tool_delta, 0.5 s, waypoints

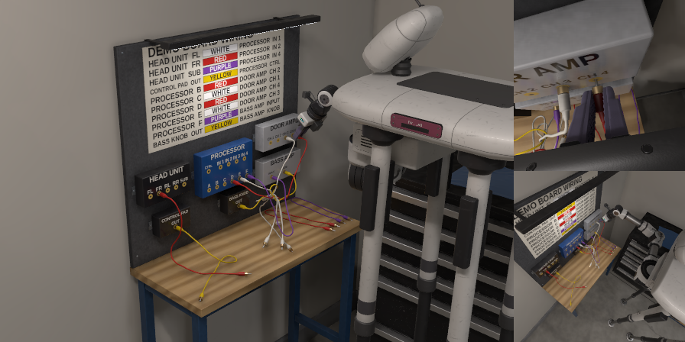R 155 820 2382, -44 79 42, 70 1 71, 11. Camera 1117, 0 38 93, 100 0 0

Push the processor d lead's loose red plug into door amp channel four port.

R507500505500501500489
